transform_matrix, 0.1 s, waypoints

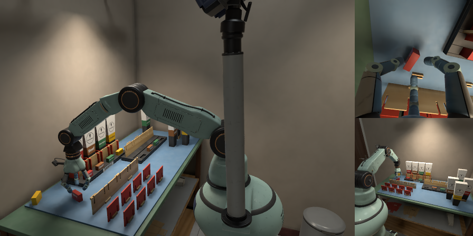R 630 77 72, 0 0 -100, -29 -96 0, 50, tips 0 -33 147, 29 17 147, -28 17 147. Base. Camera -99 828 693, 30 -91 -29, -95 -32 1
matrix: 0.956 -0.294 0.000 0.630 -0.294 -0.956 0.001 0.077 0.000 0.000 -1.000 0.072; gripper: 0.050; thumb: 0.000 -0.033 0.147; index: 0.029 0.017 0.147; middle: -0.028 0.017 0.147
base: 0.000 0.000 0.000

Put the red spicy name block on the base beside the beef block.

matrix: 0.958 -0.288 0.001 0.630 -0.288 -0.958 0.005 0.077 0.000 -0.005 -1.000 0.068; gripper: 0.044; thumb: 0.000 -0.027 0.147; index: 0.023 0.014 0.147; middle: -0.023 0.013 0.147
